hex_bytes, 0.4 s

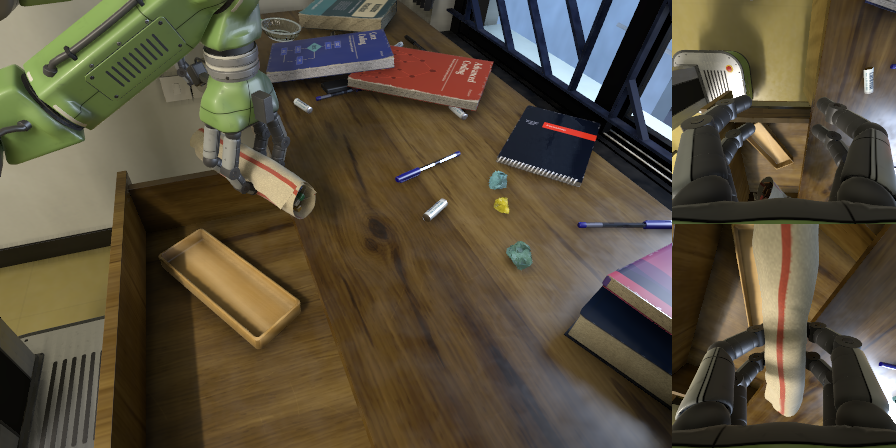R -117 369 483, 0 100 0, 64 0 77, 15, tips 18 -15 146, 18 16 146, -18 15 146, -18 -15 146. L -215 339 751, 0 100 0, 96 0 30, 72, tips 18 44 147, 18 -44 147, -18 -44 147, -18 44 147. Base. Camera 1256, 0 69 72, 100 0 0

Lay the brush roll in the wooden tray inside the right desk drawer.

800800800800800800FE38008008008008008008008008008008008008008008008008008006E180080080080080080080080080080080080079E80B800
